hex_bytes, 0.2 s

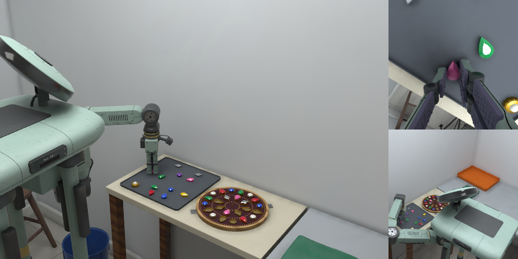R -159 887 1596, 0 100 0, 2 0 -100, 19. Base. Camera 913, 1 41 91, 100 -2 0

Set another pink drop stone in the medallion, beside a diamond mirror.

8027FF7C2800800800DCF800800800
